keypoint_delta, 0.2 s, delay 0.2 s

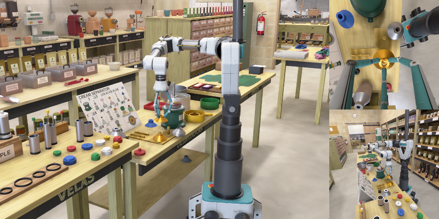R -21 627 1943, 0 100 0, 46 0 -89, 28, tips 0 -20 199, 18 10 199, -17 10 199. Base. Camera 773, 0 29 96, 100 0 0

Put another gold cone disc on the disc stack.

R524411575507500488493500514t500505499i492495498m508496498 B500500500
